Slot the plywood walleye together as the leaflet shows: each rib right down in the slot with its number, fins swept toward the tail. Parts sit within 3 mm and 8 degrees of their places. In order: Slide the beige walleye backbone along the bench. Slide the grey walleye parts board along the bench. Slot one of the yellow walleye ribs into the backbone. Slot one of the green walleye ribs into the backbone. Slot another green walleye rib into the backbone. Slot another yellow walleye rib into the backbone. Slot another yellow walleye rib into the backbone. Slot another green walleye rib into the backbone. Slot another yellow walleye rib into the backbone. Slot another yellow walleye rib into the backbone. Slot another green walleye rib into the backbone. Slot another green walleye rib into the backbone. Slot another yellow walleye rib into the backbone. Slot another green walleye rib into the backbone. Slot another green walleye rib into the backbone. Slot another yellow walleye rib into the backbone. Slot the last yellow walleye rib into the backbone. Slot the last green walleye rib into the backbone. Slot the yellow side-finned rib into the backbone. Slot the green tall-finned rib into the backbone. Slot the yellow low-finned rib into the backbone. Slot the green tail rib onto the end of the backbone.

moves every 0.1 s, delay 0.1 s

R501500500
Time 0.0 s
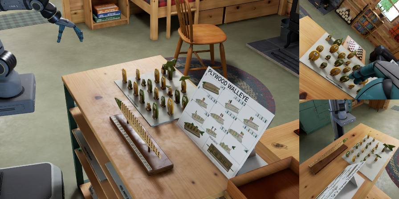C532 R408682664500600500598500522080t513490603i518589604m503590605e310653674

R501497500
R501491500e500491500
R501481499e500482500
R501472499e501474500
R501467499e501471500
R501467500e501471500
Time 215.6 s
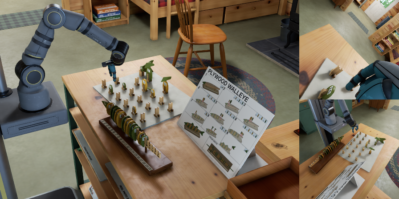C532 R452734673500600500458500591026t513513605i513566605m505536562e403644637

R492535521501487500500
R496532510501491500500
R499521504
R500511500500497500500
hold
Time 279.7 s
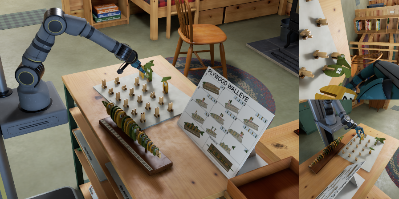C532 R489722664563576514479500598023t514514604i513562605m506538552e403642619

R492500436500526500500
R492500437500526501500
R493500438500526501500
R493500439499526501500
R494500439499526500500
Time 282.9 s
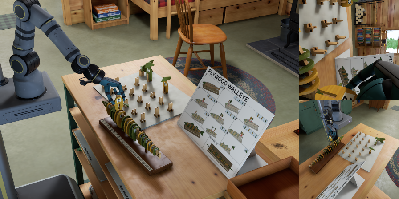C532 R464722605536577447583501556023t514514604i513562605m506538552e372636643

B500547500
B500535500
B500519500
hold
hold
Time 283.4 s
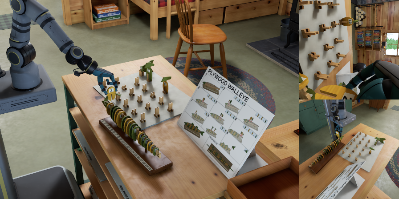C532 R457722619536577447583501556023t514514604i513562605m506538552e366636656

hold
hold
hold
hold
hold
R501502500
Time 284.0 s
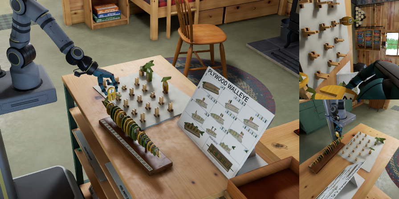C532 R457722618536577447583501556023t514514604i513562605m506538552e366636656

R501504500e506501505
R501508500e512502510
R501509500e517503519
R501508499499501500500e519504524
R501506499e520506527
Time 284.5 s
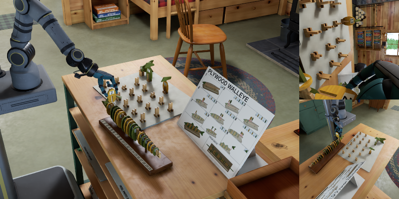C532 R457725618535577447583501556023t514514604i513562605m506538552e370637660

R501504499498501499500e518507526
R501504499e517507523
R501505499e515507519
R501506498e515508516
R501507499e514508514
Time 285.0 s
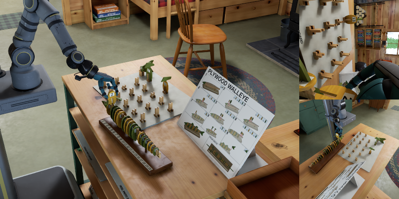C532 R457727618536576446583501555023t514514604i513562605m506538552e377640669

R501507499e512508512
R501507500499500500500e511507510
R500507500e511507509
R500507500e511507509
R500508500e511507509
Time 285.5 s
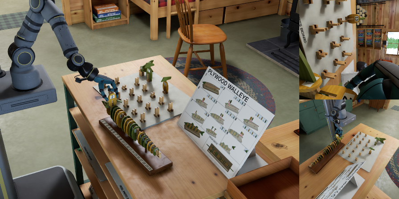C532 R457730617536576445583501555023t514514604i513562605m506538552e382642673

R501508500e511508508
R501508500e510508508
R500507500e510508507
R500507500e509508507
R500507500e509508507
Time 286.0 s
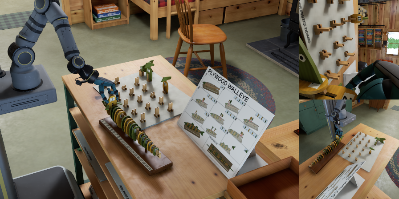C532 R457733617536576445583501555023t514514604i513562605m506538552e386645676

R500508500e509508506
R500508500e509508506
R500507500e509508506
R500507500e509508506
R501506500e507507505
